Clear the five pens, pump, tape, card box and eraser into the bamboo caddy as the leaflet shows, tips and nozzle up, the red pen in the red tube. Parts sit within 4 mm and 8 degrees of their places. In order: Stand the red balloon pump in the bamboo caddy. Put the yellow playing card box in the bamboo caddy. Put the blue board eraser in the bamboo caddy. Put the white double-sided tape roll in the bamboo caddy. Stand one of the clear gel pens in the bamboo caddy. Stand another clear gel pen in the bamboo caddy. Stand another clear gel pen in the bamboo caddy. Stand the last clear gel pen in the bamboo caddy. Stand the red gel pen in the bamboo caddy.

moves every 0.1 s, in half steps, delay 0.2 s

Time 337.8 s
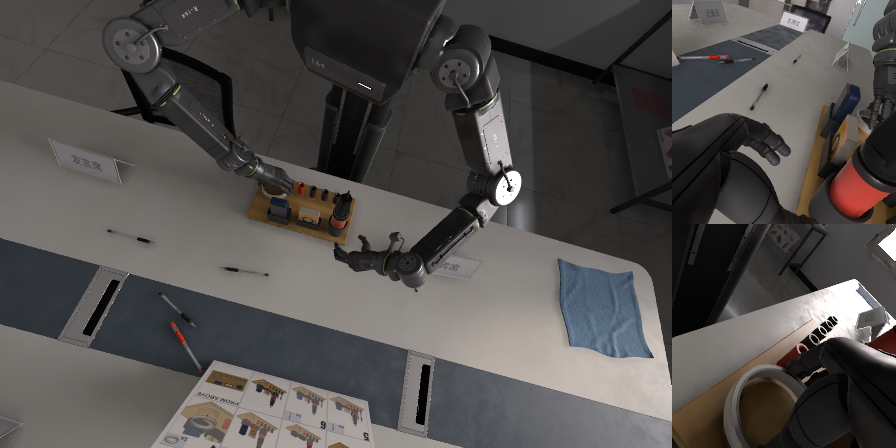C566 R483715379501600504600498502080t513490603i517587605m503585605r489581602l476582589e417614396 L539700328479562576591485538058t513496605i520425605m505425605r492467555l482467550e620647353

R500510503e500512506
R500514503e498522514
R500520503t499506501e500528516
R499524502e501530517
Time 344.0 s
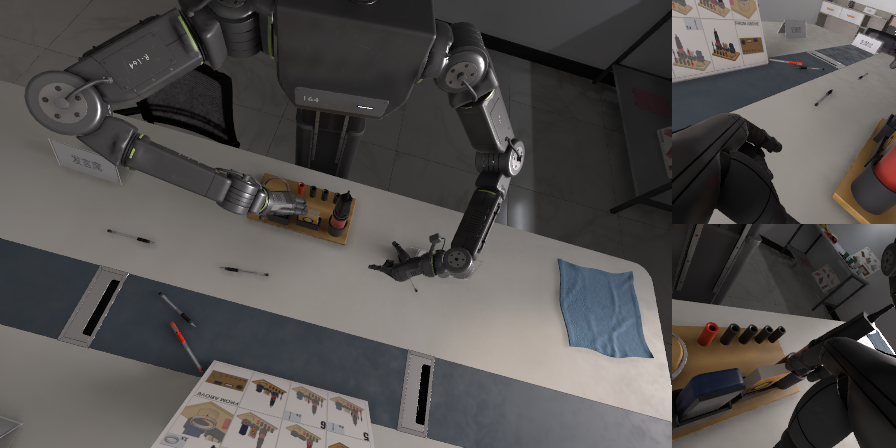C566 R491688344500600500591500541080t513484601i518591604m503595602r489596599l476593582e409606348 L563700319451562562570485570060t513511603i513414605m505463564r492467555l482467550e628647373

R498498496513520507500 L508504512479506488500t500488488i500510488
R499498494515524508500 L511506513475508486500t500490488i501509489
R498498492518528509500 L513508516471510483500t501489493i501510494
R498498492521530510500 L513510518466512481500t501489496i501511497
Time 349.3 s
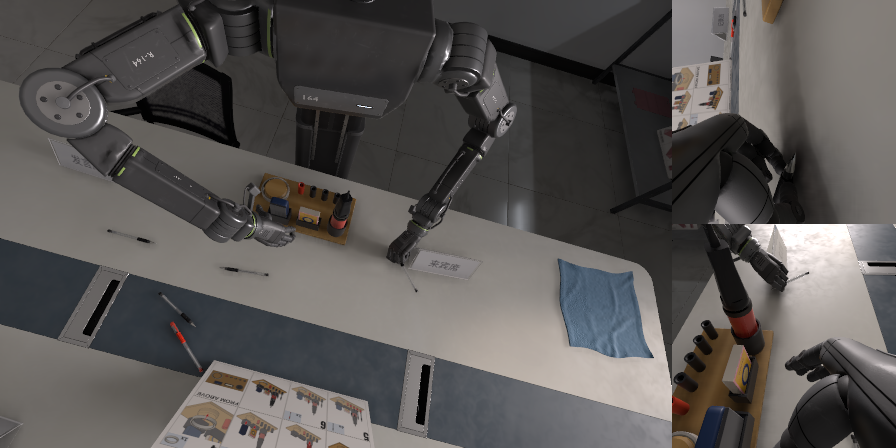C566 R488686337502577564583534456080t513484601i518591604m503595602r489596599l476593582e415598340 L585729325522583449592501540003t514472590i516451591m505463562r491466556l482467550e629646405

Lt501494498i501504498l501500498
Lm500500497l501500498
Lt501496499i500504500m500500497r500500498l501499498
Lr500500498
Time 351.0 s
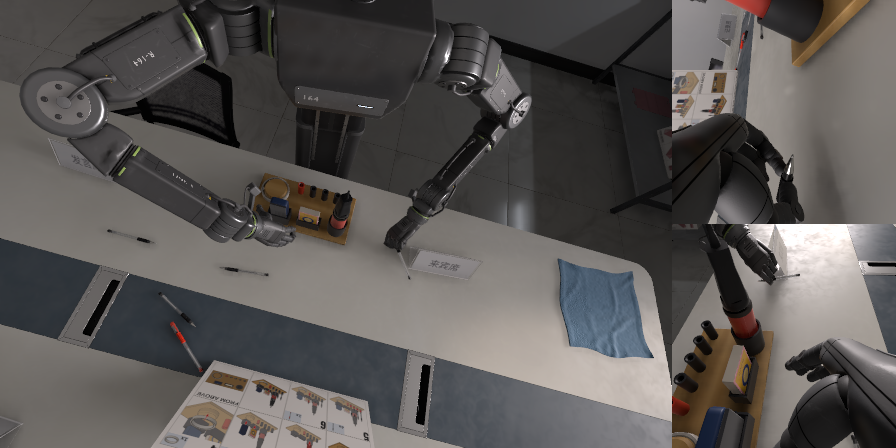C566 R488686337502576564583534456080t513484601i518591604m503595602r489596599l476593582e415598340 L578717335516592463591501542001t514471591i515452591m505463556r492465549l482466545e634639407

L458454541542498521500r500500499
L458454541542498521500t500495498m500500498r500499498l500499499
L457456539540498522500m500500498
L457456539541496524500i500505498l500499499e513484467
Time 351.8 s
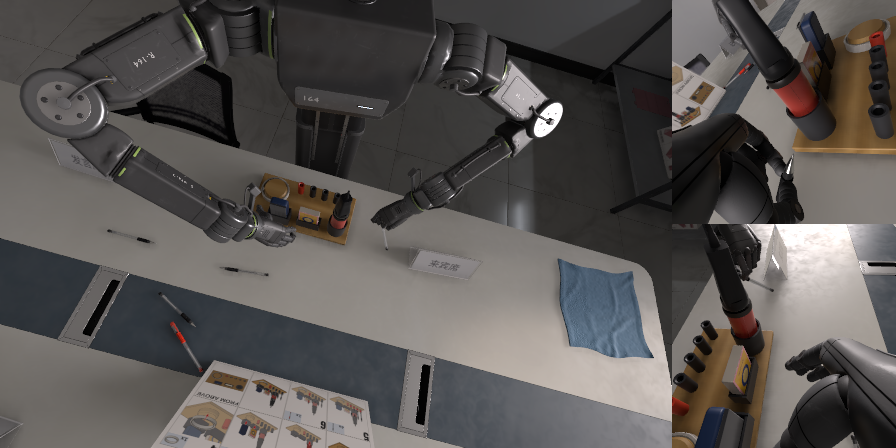C566 R488686337502576564583534456080t513484601i518591604m503595602r489596599l476593582e415598340 L562702350491599513588502547001t514471590i515452591m505463554r492464548l481465543e643629393

L457458539542498521500
L457458539542496521500
L459460538542496521500
L460460540540496522500
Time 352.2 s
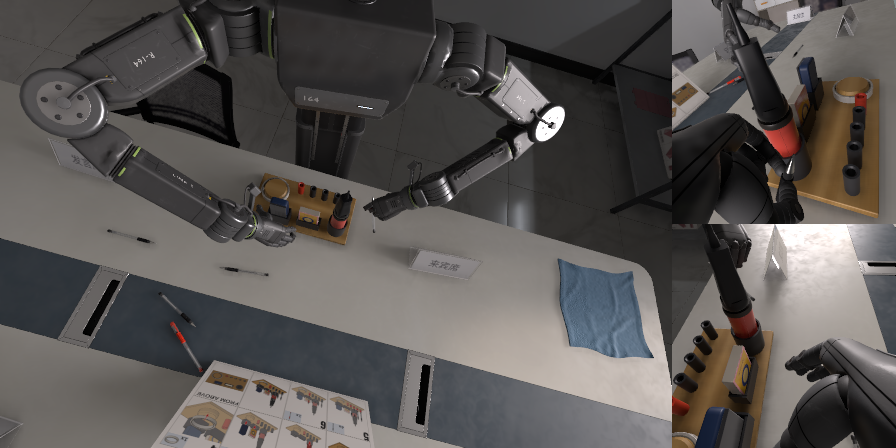C566 R488686337502576564583534456080t513484601i518591604m503595602r489596599l476593582e415598340 L554695358478590537587501549001t514471590i515452591m505463554r492464547l481464543e643629390

L461462538538496521500
L462466537535496521500
L469470531530498516500
L473476527527498513500t501497498i501503498
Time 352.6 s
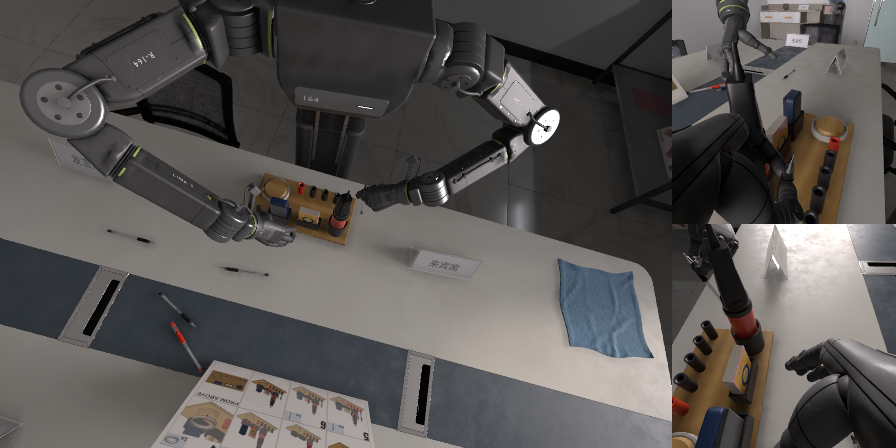C566 R488686337502576564583534456080t513484601i518591604m503595602r489596599l476593582e415598340 L547687365466575556586501551001t514471590i515452591m505463554r492464547l481464543e642632389

L478480522521498512500t500498499i500502499m500500501r500500501l501501501
L482484518518498509500m500500502r500501502l501501502
L488488513512500505500m500500503l501501502
Lr500501502
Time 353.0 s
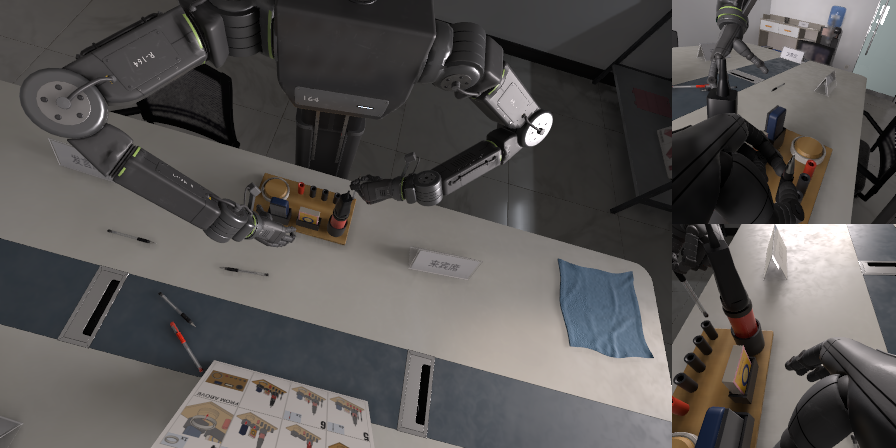C566 R488686337502576564583534456080t513484601i518591604m503595602r489596599l476593582e415598340 L542683370459562567585499552001t514471590i515452591m505463554r492464548l482465543e640635390

L497498504501500502500
hold
hold
L504508503499500503500
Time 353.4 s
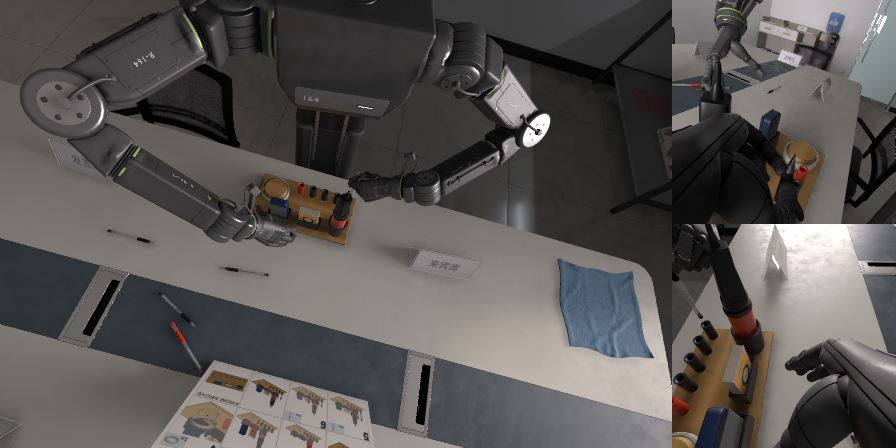C566 R488686337502576564583534456080t513484601i518591604m503595602r489596599l476593582e415598340 L541681371458559569585499552001t514471590i515452591m506463556r492465550l482466545e639636390

L504516503497500504500
L504522503
L501520502
hold
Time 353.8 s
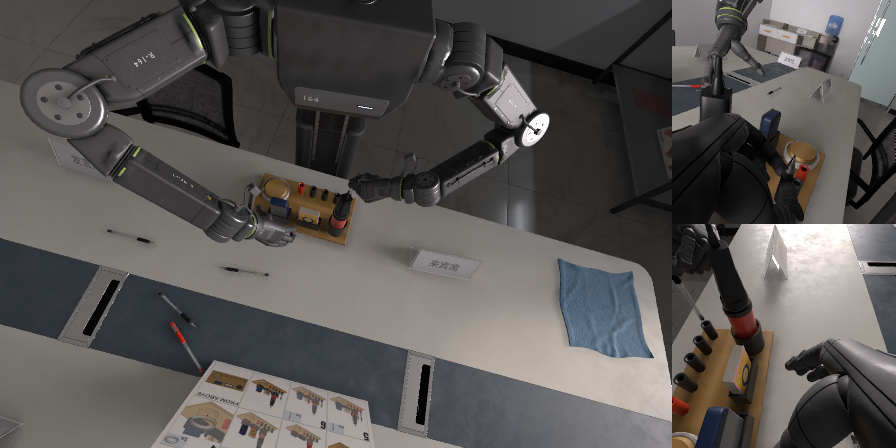C566 R488686337502576564583534456080t513484601i518591604m503595602r489596599l476593582e415598340 L541683371457559568585501553001t514471590i515452591m506463556r492465550l482466545e639636391

L499506503
hold
hold
hold
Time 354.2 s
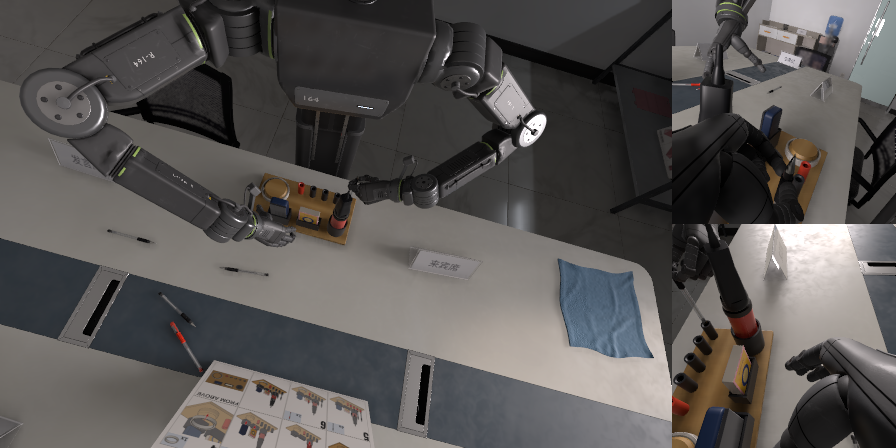C566 R488686337502576564583534456080t513484601i518591604m503595602r489596599l476593582e415598340 L541685371457559568585501552001t514471590i515452591m506463556r492465550l482466545e638637392

hold
L501502502
L501504502
L499506503
L499508503
L499512503
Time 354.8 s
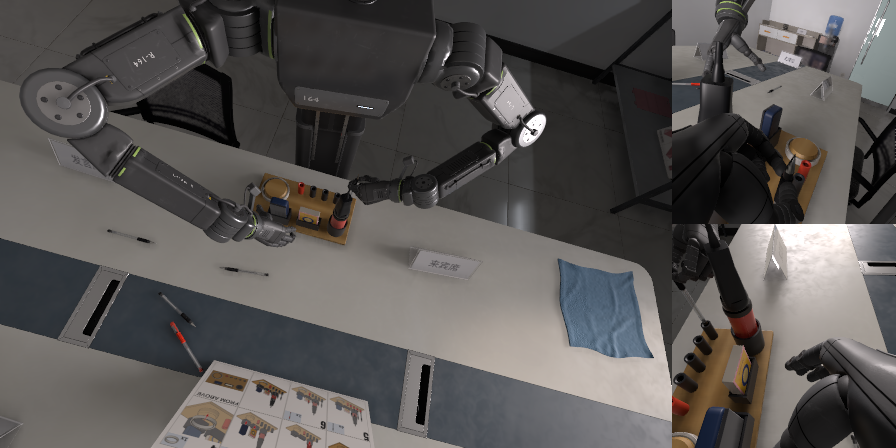C566 R488686337502576564583534456080t513484601i518591604m503595602r489596599l476593582e415598340 L541686371457559568585501552001t514471590i515452591m506463556r492465550l482466545e638637392

L501518502
L501524502
L501534502
L498540501
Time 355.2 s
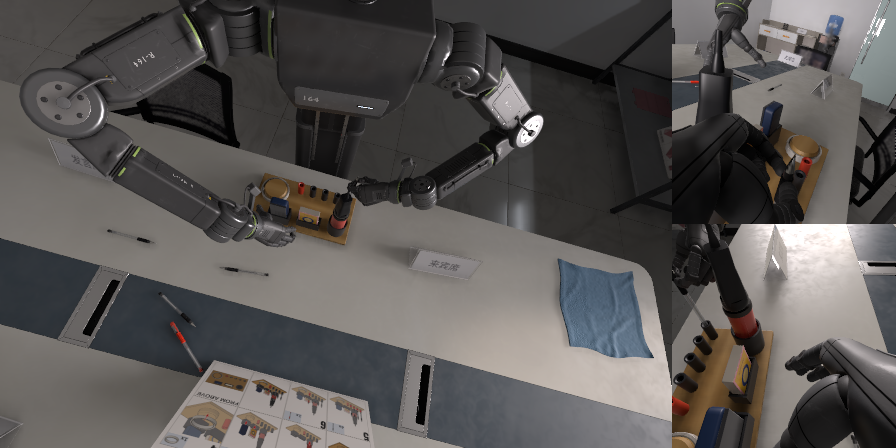C566 R488686337502576564583534456080t513484601i518591604m503595602r489596599l476593582e415598340 L541689371457559568585501552001t514471590i515452591m506463556r492465550l482466545e637638392

L498540501
L499534503
L501522502t501497499i501503498
Lt501498499i501503499l500500501
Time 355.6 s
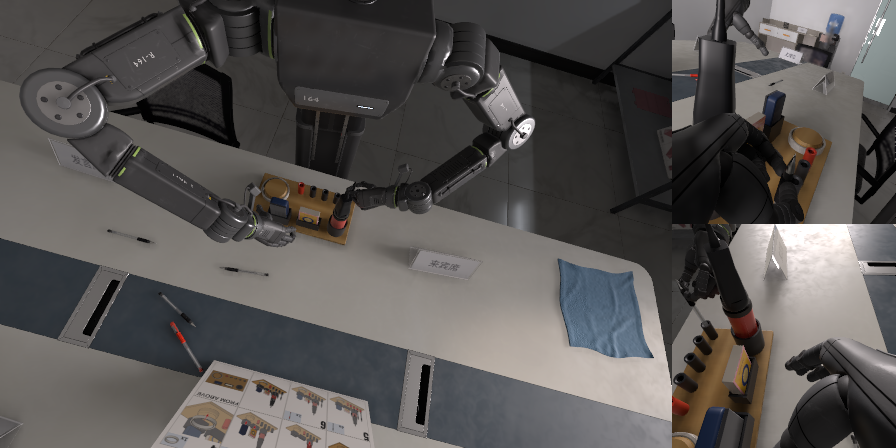C566 R488686337502577564583534456080t513484601i518591604m503595602r489596599l476593582e415598340 L541696371457559568585501553001t514471590i515452591m506463556r492465550l482466545e635642393

L501502502499500498500
hold
Li500502499
hold
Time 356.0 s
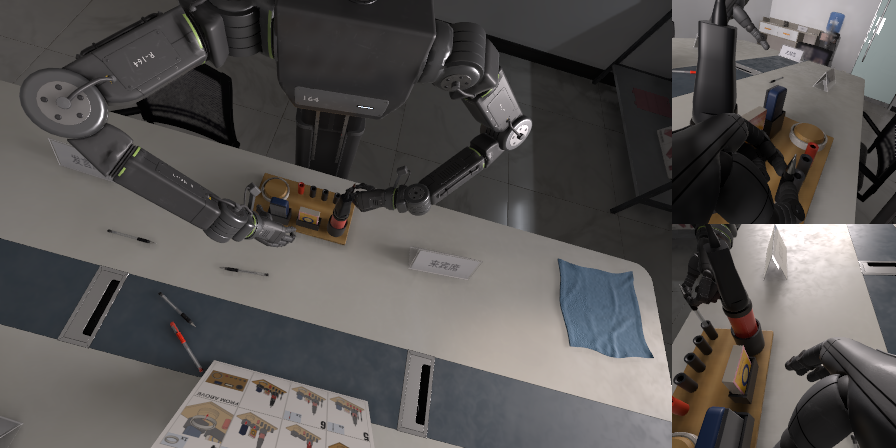C566 R488686337502577564583534456080t513484601i518591604m503595602r489596599l476593582e415598340 L541698371457559568585501552001t515472590i516452591m505463557r492465550l482466546e634643394

Rt500501500i499503498m500494501r500498500
Rt500502501i498501499m500472498r500480502l500493504
Rt500504502i496499500m501452483r501453492l502467507
Rt500504502i496499500m502451464r502443467l505445491
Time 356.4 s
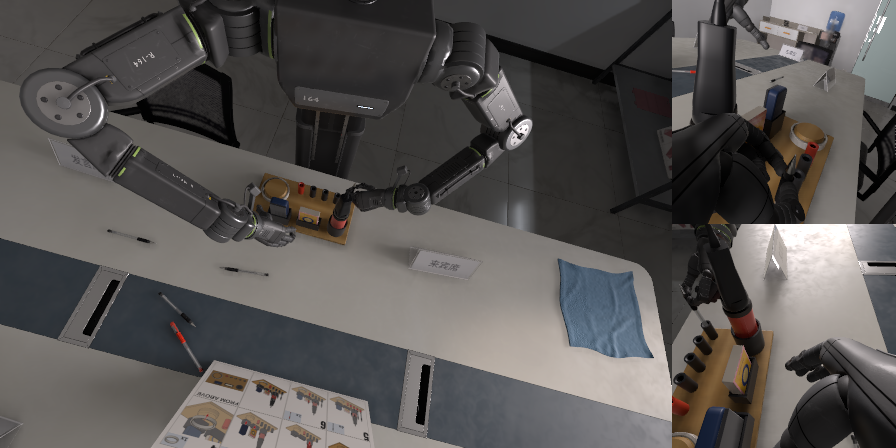C566 R488686337502576564583534456080t513485601i517591604m503591603r489594600l476592582e415598340 L541698371457559568585501552002t515472590i516452591m505463557r492465550l482466546e634643393

Rm501470467r502461458l505449468
Rt500502501r501485468l503473462
Rr501498487
Rm500499495l501500493
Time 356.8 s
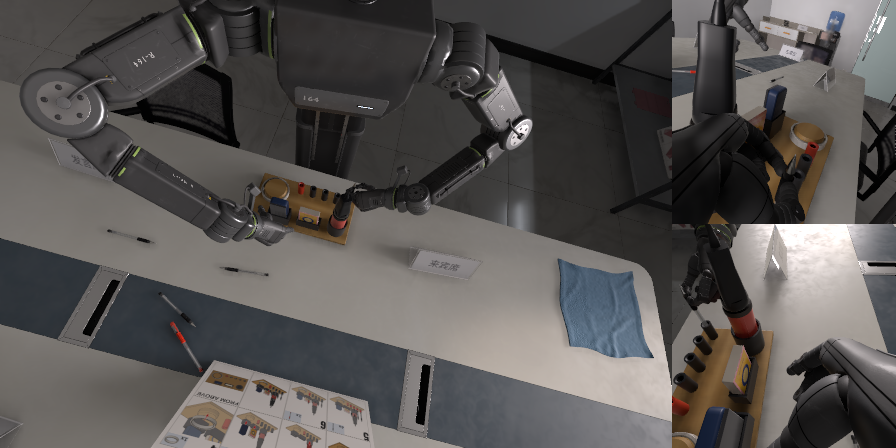C566 R488686337502576564583534456061t513489603i513588604m505538569r491534566l481533567e415598340 L541698371457559568585501552002t515472590i516452591m506463557r492465550l482466546e634643393

Rr500500498l501500498
Rt500505501i500495501r500500496l500500499 Lt500498499i500501499
R500500500t500509500i500490496l500501498 L500498500t500499500i500501500
Rt500511496i500488492r500500498 L502498499t500501500i500499500
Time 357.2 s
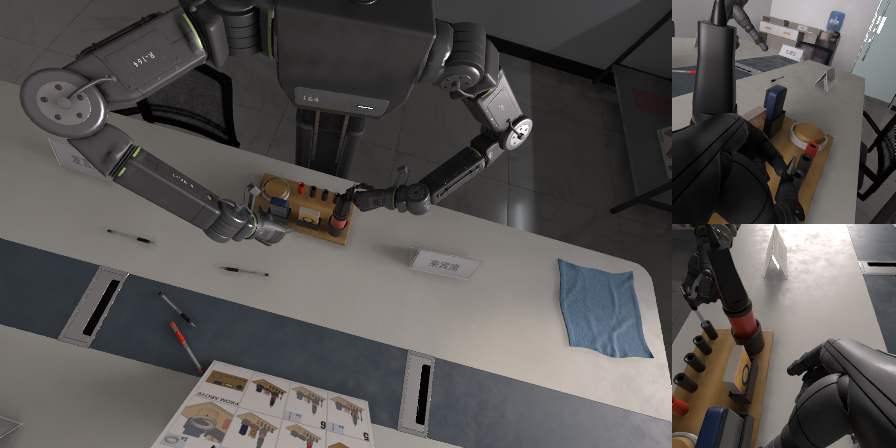C566 R488686337502576564583534456060t513489603i513588604m505536563r492534558l482532551e415598340 L541698371457559568585501552002t515472590i516452591m506463557r492465550l482466546e634643393

R500502500t500513489i500491488 Lt500502500i500498500
R499502498499502498500t500512487i500491489 L505494497t500503500i500497500
R500504496496510493500t501511491i501490494 L513484491t500503500i500497500
R498506492494516487500t501511495i501489497 L521476480501500497500t500504500i499494500m500500502r500500502l500500501
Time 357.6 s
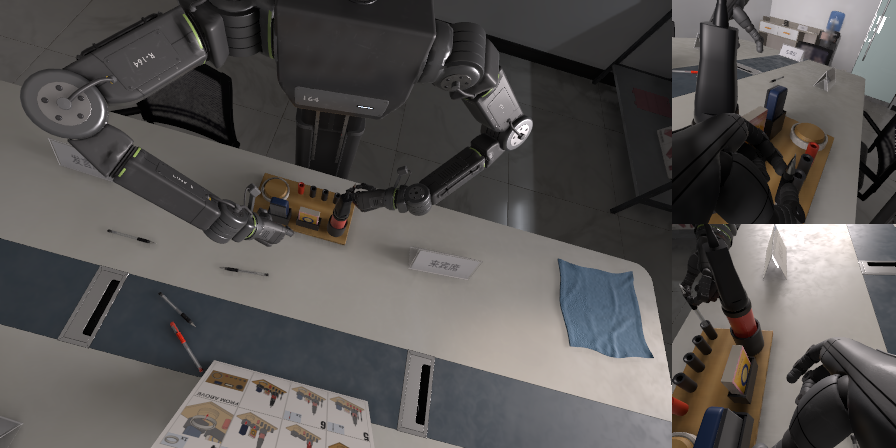C566 R488686336502576564583534456037t513505598i513573596m505536563r492534556l482533550e415599340 L541697371457559568585501552004t514473591i516451591m506463557r492465550l482466546e634643393

R498510487493522481500t501510498i501491499 L528470466501502493500m500501504l500501502
R496512482490526480500t501511499 L530472449501502484500m500501504r500500503l500501502
R493516477487530479500i501495500 L529480432499506471500m500500503l500501502
R489520474486534480500t500502501i500499500 L524488423499506462500m500500502l500501502
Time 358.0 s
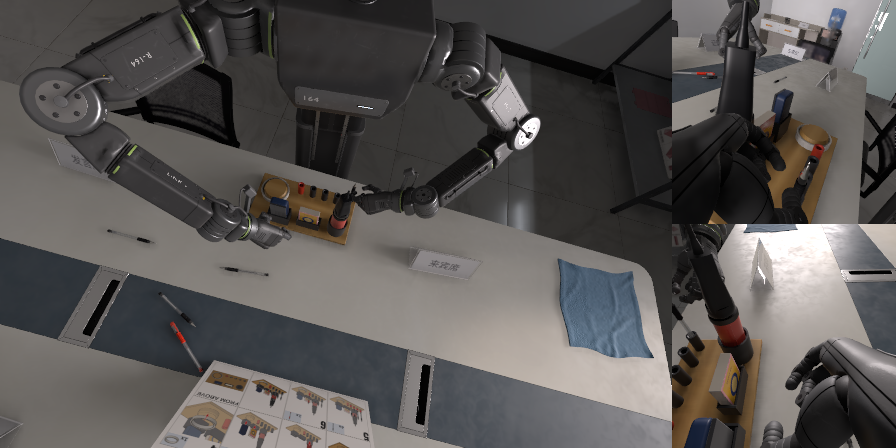C566 R489688334515578561581526447018t514517590i514560592m505536563r492534556l482533550e412601344 L546693366460560569585498552010t514477590i515445591m505463559r492466552l482466547e636640391

R485522470485538483500t499496500i500496499m500500498r500500499l500500499 L521494422498506461500r500500502l500500501
R479524470485542487500t499498500i500497500m500500499r501500500l501500500 L520496428499506462500l501500501
R475526468482542491500t500502499r500499500 L516496438499506467500
R471526470482544496500t501504500r500500501l500500501 L514496448500506473500r500501501
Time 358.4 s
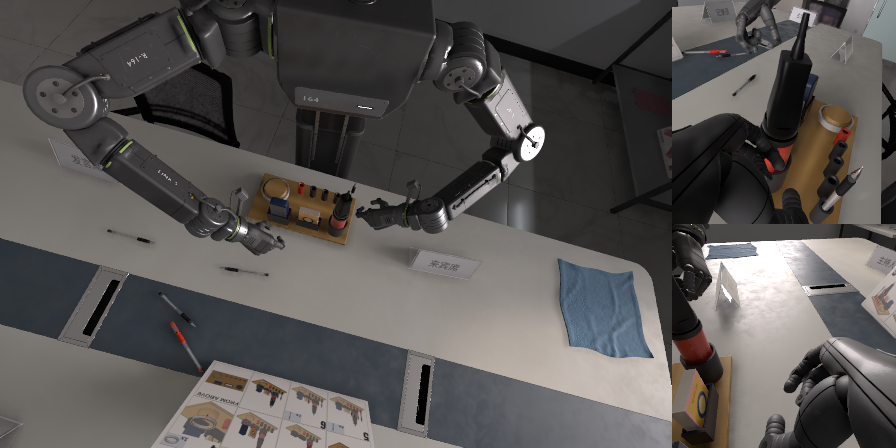C566 R487691328536580549570512429013t514520591i514557591m505536562r492534555l482533549e406607352 L551691353476568570585480549011t514477590i515444591m505464562r492466554l482467549e636639381

R469528469484544499500t500501499i500498499r499500500 L513498458498504479500e486502453
R465528470485544505500t501503499i501495498m500500499r500501498l500500499e498496501 L509498469498502483500e493494459
R462530472487542509500t500499500i500499500m500500501r500500499l501500500e502494495 L505498484e498492474
R455532473487542515500t500502500i500498500m500501500l500500499e502496495
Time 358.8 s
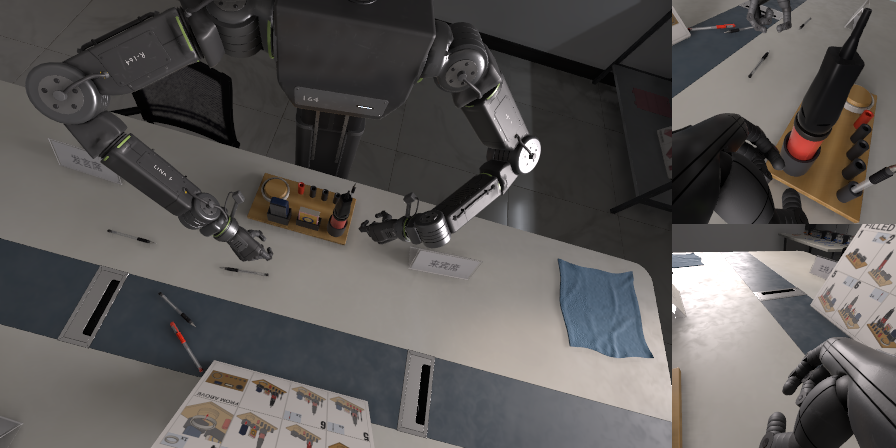C566 R483696322549582529548503413010t514523590i515554591m505536562r492534556l482533550e403610358 L553691343489570570582466546011t514477590i515444591m505464562r492466556l483467550e633641372

R452534479489542519500t500500501i500502501m500501501r500500501l500500501e503502496
R449534483491540522500e502506499
R448534486495538525500e503512501
R449534487497536526500e503514501
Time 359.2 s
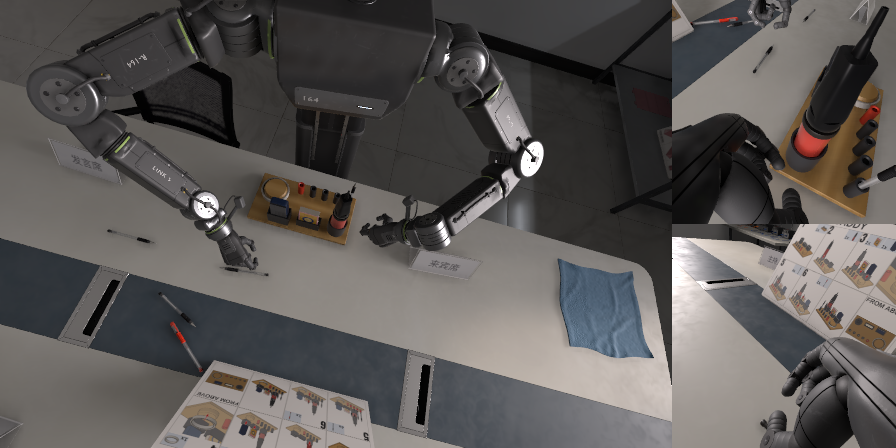C566 R474702316546588510524499403008t514524590i515553591m505537562r492534555l482533550e403610357 L554691342492571570581464546011t514477590i515444591m505464562r492467556l483467550e633640369

R451530491500532527500e504516500
R456528497502528526500e504516500
R462522499501524524500e504516503
R469518500501520520500e503518505
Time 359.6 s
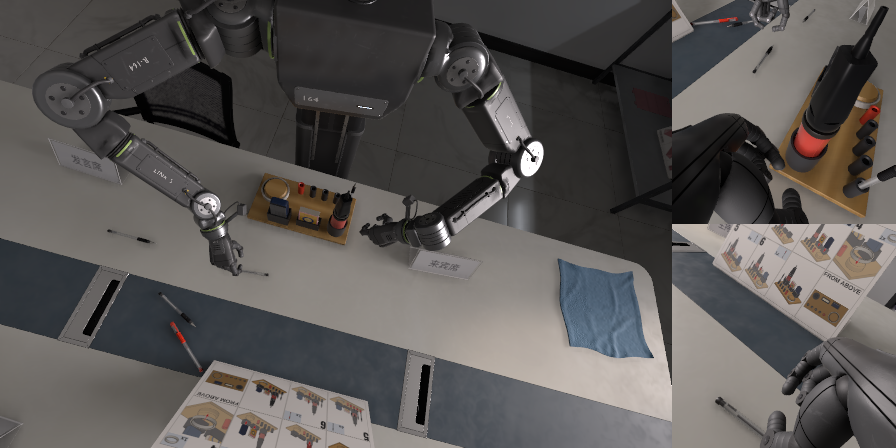C566 R464709313533594500503500400009t514524591i515554592m505537562r492534556l482533550e404612358 L554691342492571570581464546011t514477590i515444591m505464562r492467556l483467550e633640369

R473514500502516517500e504516503
R480510501502512513500e503512501
R489506501
hold
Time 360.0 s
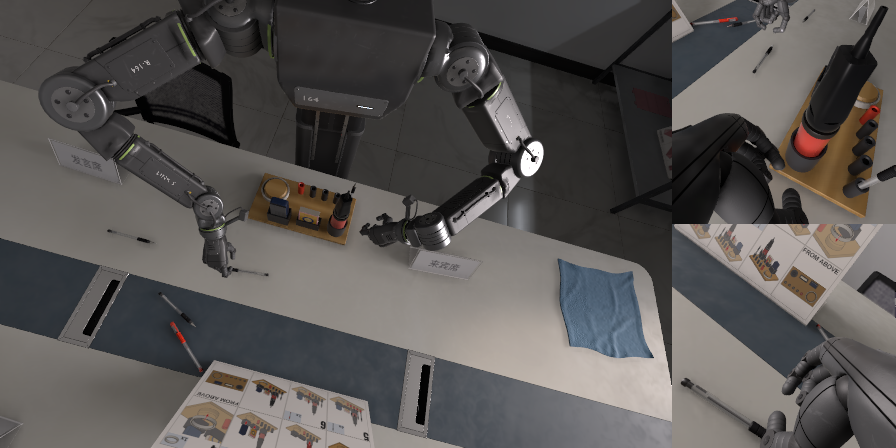C566 R458712313522598498490500400009t514524591i515554592m505537562r492534556l482533550e404615359 L554691342492571570581464546011t514477590i515444591m505464562r492467556l483467550e633640369

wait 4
R502498499
hold
hold
hold
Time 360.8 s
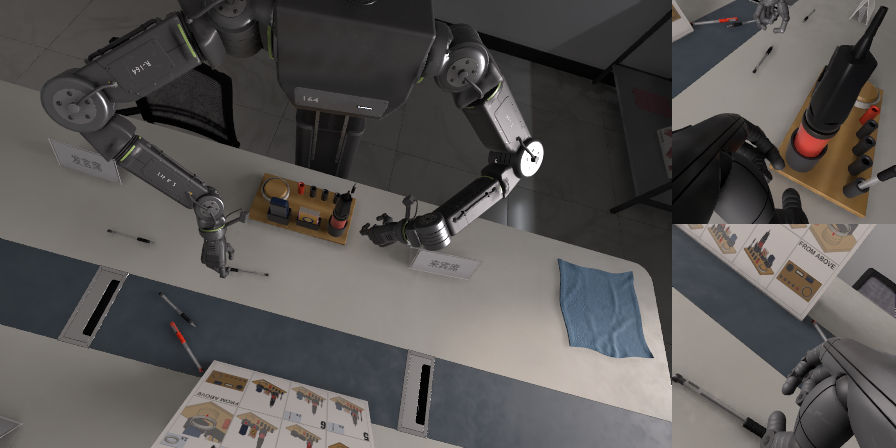C566 R457713313520598498489500401009t514524591i515554592m505537562r492534556l482533550e404616359 L554691342492571570581464546011t514477590i515444591m505464562r492467556l483467550e633640369

R501520502
R502540504e513536503
R502558504
R499562503498500501500
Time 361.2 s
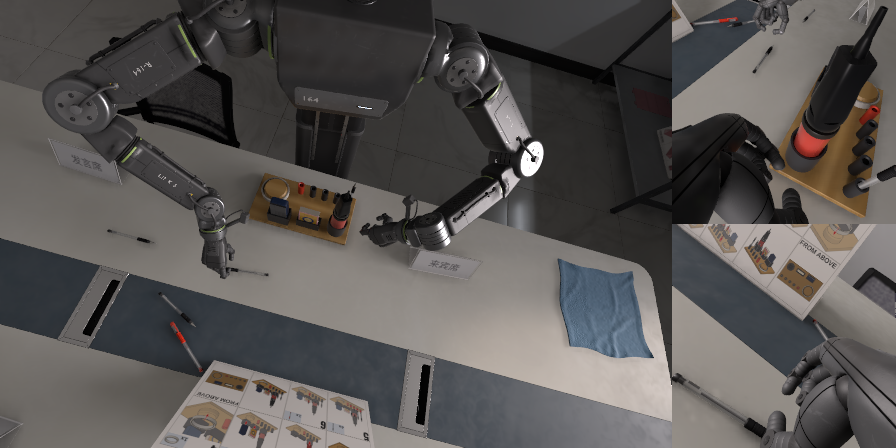C566 R458715312520598498489500401009t514524591i515554592m505537562r492534556l482533550e404616359 L554691342492571570581464546011t514477590i515444591m505464562r492467556l483467550e633640369

R499558503
R499548503
R501536502
R502528504
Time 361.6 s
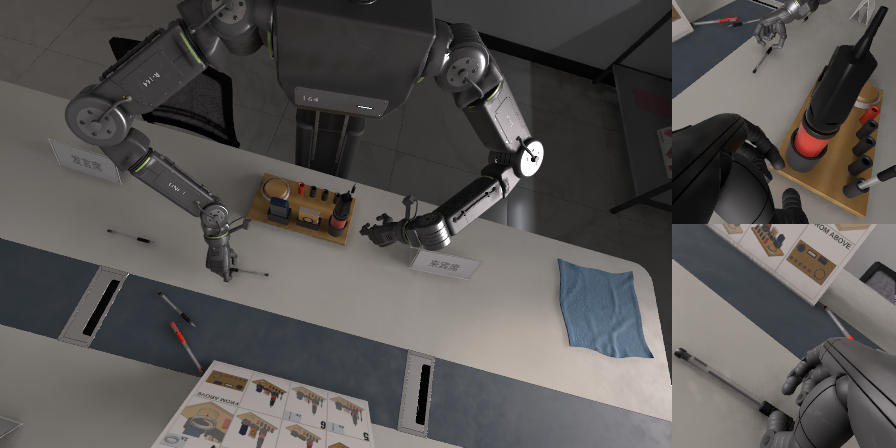C566 R457726313520598498489500401009t514524591i515554592m505537562r492534556l482533550e408625359 L554691342492571570581464546011t514477590i515444591m505464562r492467556l483467550e633640369

R501516502
hold
Ri499501500 L500500500
hold
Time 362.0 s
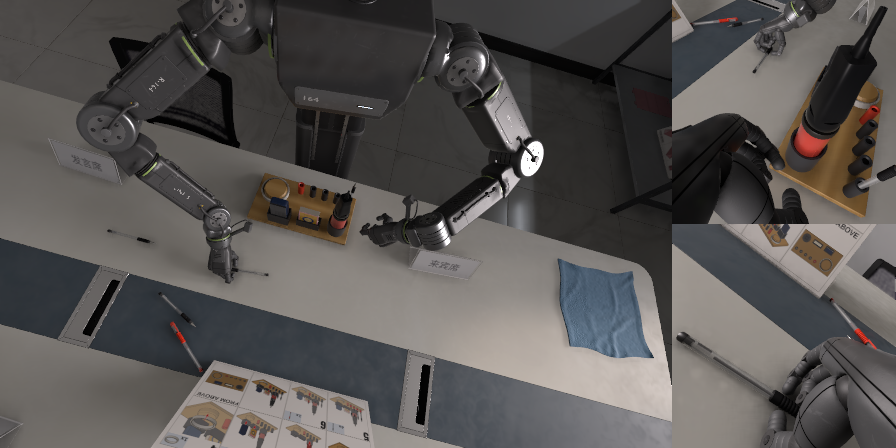C566 R458730313520598498489500401009t515524590i515554591m505537562r492534556l482533550e410629359 L554691342492571570581464546011t514477590i515444591m505464562r492467556l483467550e633640369

hold
Rt500502501i500498501
Rt500504501i500496501
hold
Ri501495500
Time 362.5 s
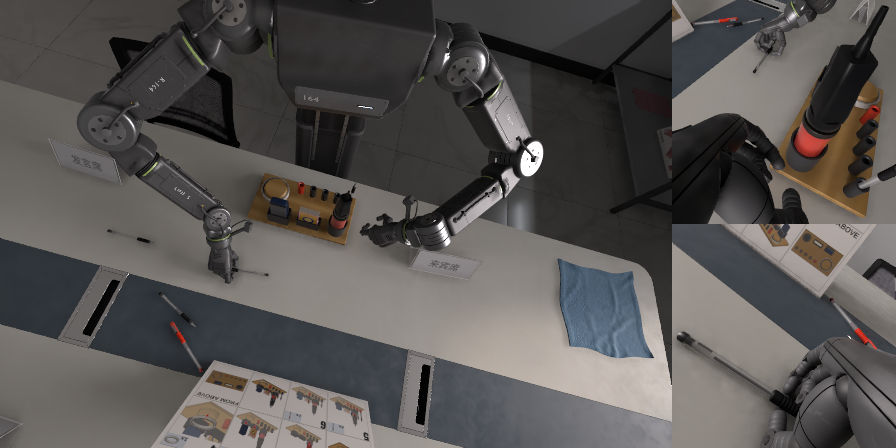C566 R458730313520598498489500401009t515524590i515554591m505537562r492534556l482533550e410629359 L554691342492571570581464546011t514477590i515444591m505464562r492467556l483467550e633640369

R499504503i501495500
Rt500501500
Rt500497500i499500500
Rt500500499i500498499m500500499r500500499l500500499
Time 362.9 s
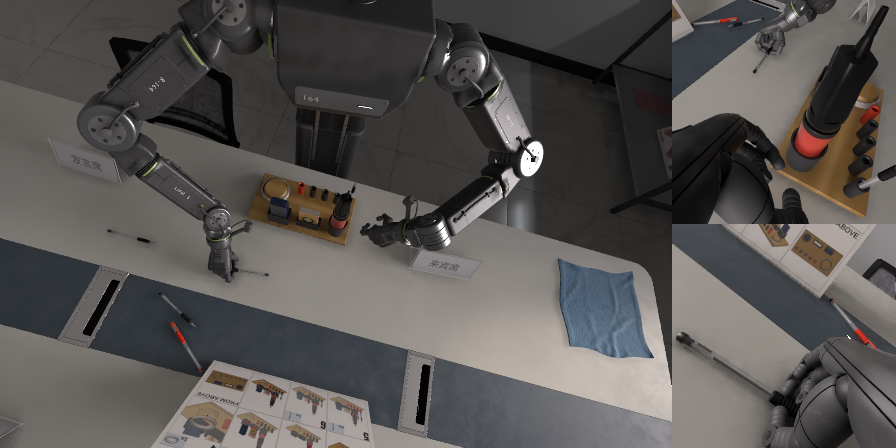C566 R458730313520598498489500401002t515528590i516549591m505537562r492534556l482533550e410629359 L554691342492571570581464546011t514477590i515444591m505464562r492467556l483467550e633640369

Rt500503499i500497498m500500497r500500497l500500498
Rl501500498
Rt500504499i500497499m500500497l501500498
Ri501496499m500500497r500500498l501500498
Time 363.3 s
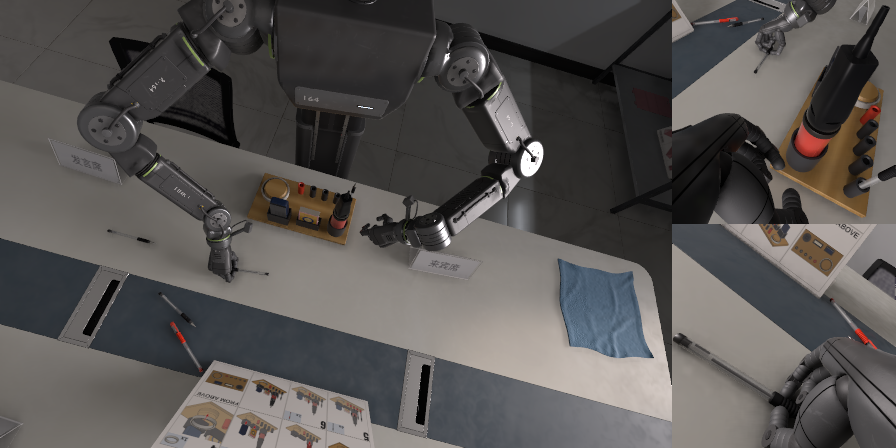C566 R458730312520598498489500401002t515528589i516548590m505537561r492534555l482533550e410629359 L554691342492571570581464546011t514477590i515444591m505464562r492467556l483467550e633640369

hold
hold
R501488502m500500498r500500498l500500498
R501470502
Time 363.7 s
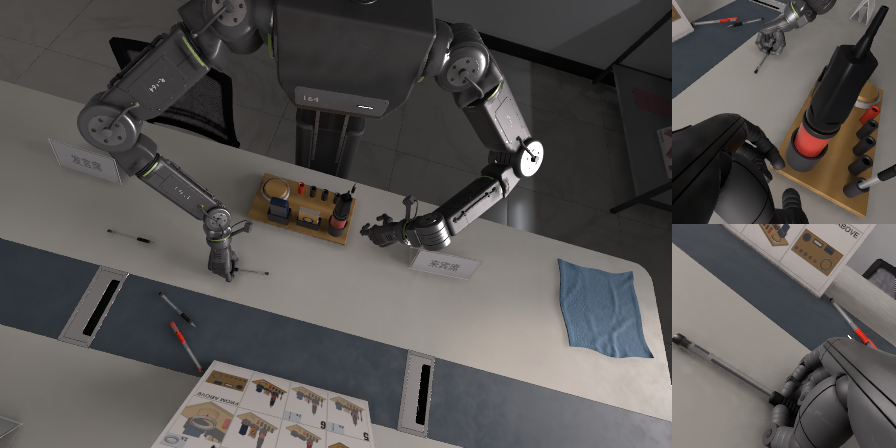C566 R458730313520598498489500401001t515528589i516547590m505537557r492534552l483533547e410629359 L554691342492571570581464546011t514477590i515444591m505464562r492467556l483467550e633640369

R504448503494494505500i500497499m500500498r500500498l500500498e481468503
R506432508488486508500t500502500i500498500r500501498l500501499e476462510
R513422512479478513500i500498499r500501499e472460516
R513414513476472514500t500503500i500497499
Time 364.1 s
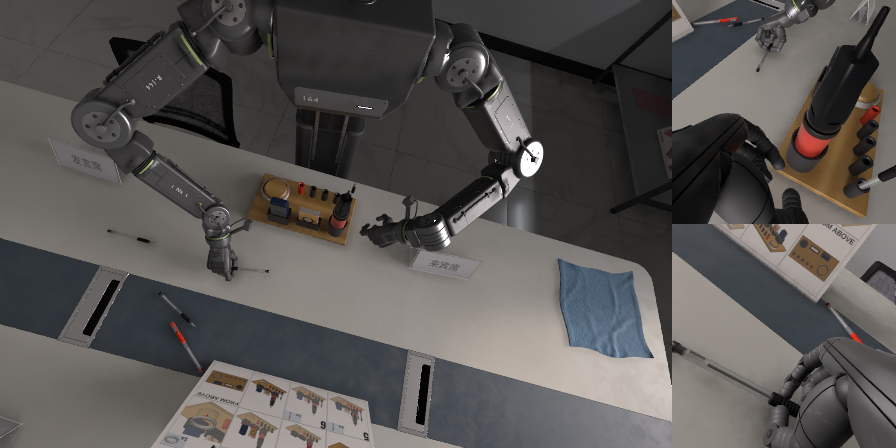C566 R458726313519598497490499401001t515528589i516547591m505537555r492534550l482533545e408626359 L554691342492571570581464546011t514477590i515444591m505464562r492467556l483467550e633640369

R514410515472470516500t501504499i501496498r499501500
R514410515471468519500r499501499l500501499
R517412516471468519500t501504498m500501499
R520414517470468517500t501505498i501494497
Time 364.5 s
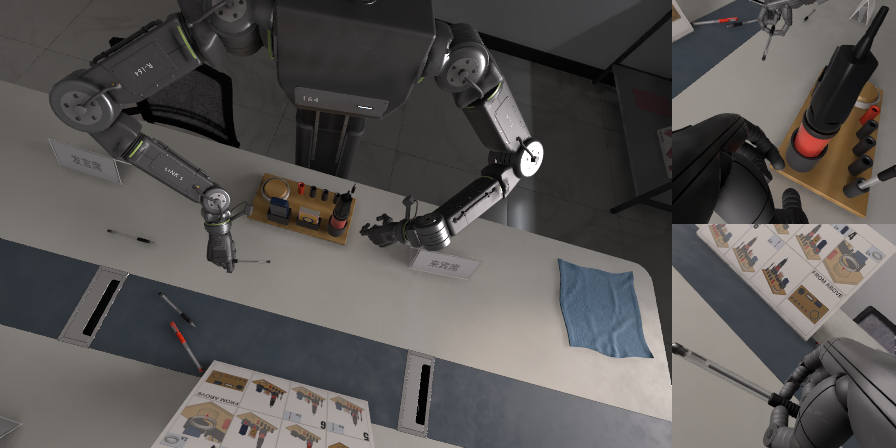C566 R460711314511598486506485401001t514528590i515547592m505537554r492535549l482534545e403619363 L554691342492571570581464546011t514477590i515444591m505464562r492467556l483467550e633640369

R523418520470468517500r500501499l500500499
R528426524470468517500
R535436530471468519500
R542444535470468517500
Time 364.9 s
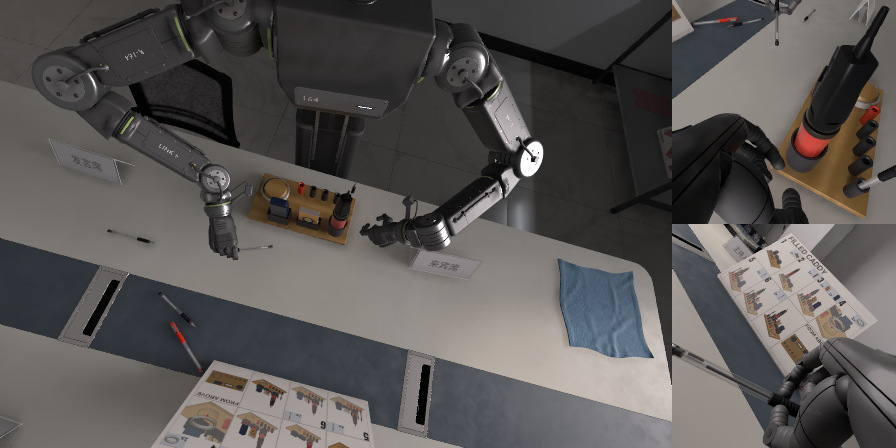C566 R463696317505595470527470408001t515529590i516547592m505538554r491536548l482535544e399613370 L554691342492571570581464546011t514477590i515444591m505464562r492467556l483467550e633640369

R549452540470468517500e496508522
R555460547472468516500e502518517
R562470552471468519500
R568476555471468519500
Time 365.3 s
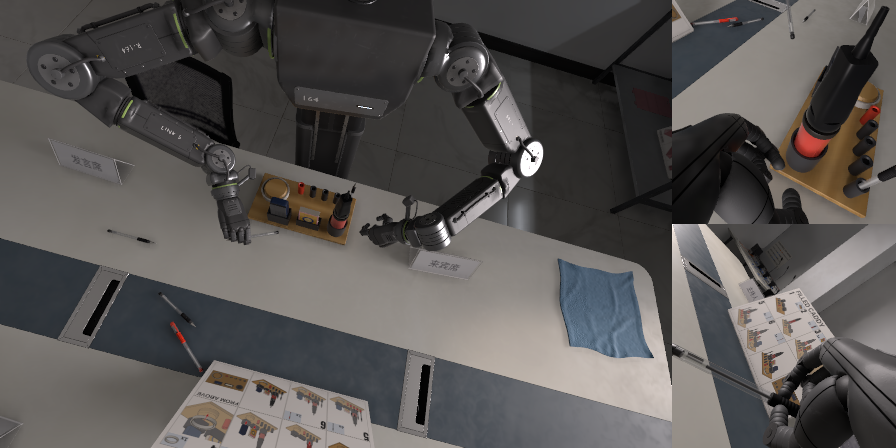C566 R470685322502589454548459422001t515529590i516547592m505538554r491536547l481535543e397612375 L554691342492571570581464546011t514477590i515444591m505464562r492467556l483467550e633640369

R569480557470468517500e514540493
R571482556472468516500e517544494
R572484558472468516500
R572484558473468518500
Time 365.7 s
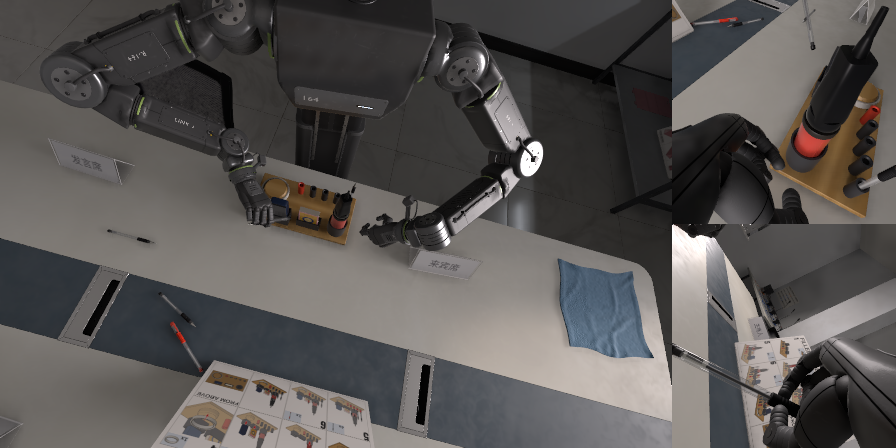C566 R481680331502580440567454441001t515529590i516547592m505538554r491536547l481535543e399618374 L554691342492571570581464546011t514477590i515444591m505464562r492467556l483467550e633641369

R570484559473468518500e526550494
R569484557473468518500e526550498
R569484557472468516500e530550494
R572484558470468517500e535548485
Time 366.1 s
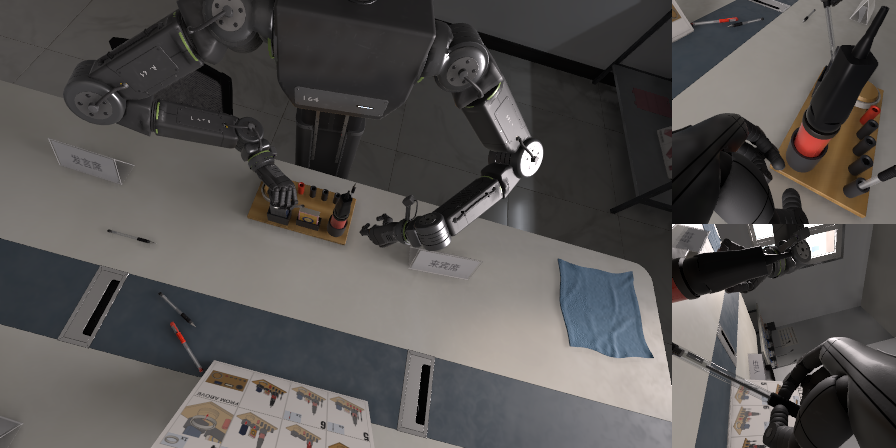C566 R494676340507569428581454464001t515529590i516547592m505538554r491536547l481535543e403627372 L554691342492571570581464546011t514477590i515444591m505464562r492467556l483467550e633641369

R572484558470468517500e538548486
R571484556473468518500e536550500
R569486557473468518500
R568484555473468518500
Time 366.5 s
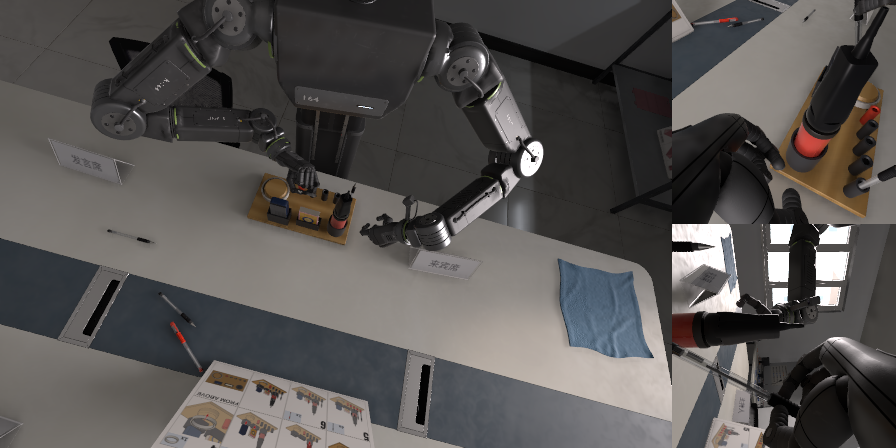C566 R507673350515556418591459489001t515529590i516547592m505538554r491536547l481535543e409636371 L554691342492571570581464546011t514477590i515444591m505464562r492467556l483467550e633640369

R565488555472468516500
R564492553472468516500
R558506549473468518500
R550518542473468518500e534528496
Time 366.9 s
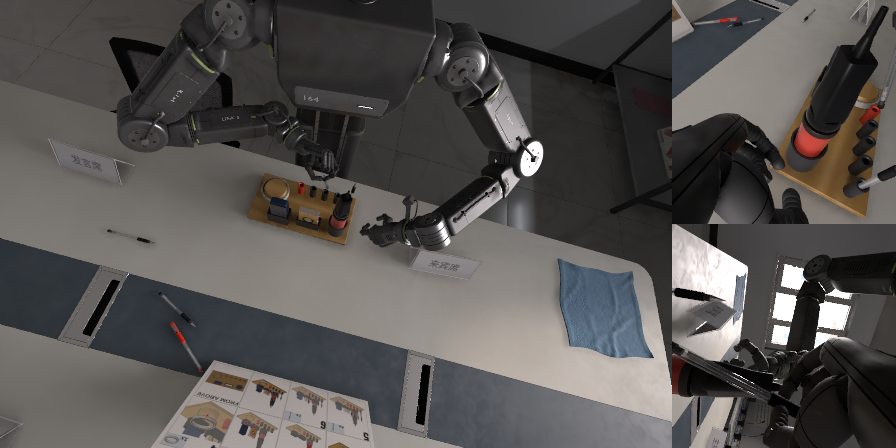C566 R520670360526544414595470513001t515529590i516547592m505538554r491536547l481535543e416645370 L554691342492571570581464546011t514477590i515444591m505464562r492467556l483467550e633640369

R539530534475470517500e523518497
R531540527476472514500
R521544521479474513500
R513546513483478511500
